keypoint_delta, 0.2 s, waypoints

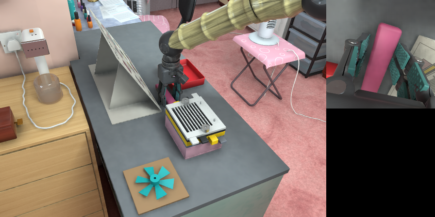R 37 685 858, 0 100 0, -92 0 -40, 47. Base. Camera 705, 1 65 76, 100 -2 0

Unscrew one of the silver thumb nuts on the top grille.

R500483500 B500500500
